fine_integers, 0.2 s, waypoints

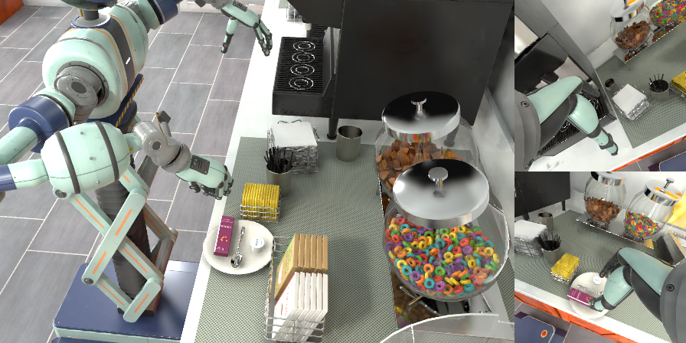R 397 -338 193, -5 30 -95, 100 -1 -6, 31, tips 15 15 125, 15 79 125, 6 43 74, -10 40 66. L 422 99 320, 0 0 -100, -100 0 0, 96, tips 15 12 123, 21 -106 124, 4 -106 125, -13 -107 122. Camera 591 -1174 947, -8 77 -64, 99 11 0
39671,-33802,19288,-20481,-20176,-2582,3142,1531,1485,12463,1518,7922,12549,597,4332,7415,-1013,3991,6626,42193,9911,31968,-22199,22197,-25,9600,1502,1200,12308,2111,-10568,12423,398,-10621,12529,-1256,-10689,12155

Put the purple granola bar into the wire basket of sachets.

40848,-30262,15454,-19920,-19445,-3438,2905,1529,1600,12463,1517,7556,12546,591,4311,7480,-1012,3928,6690,42158,9887,31964,-22183,22189,-70,9600,1501,1196,12309,2112,-10564,12425,398,-10617,12530,-1256,-10691,12154
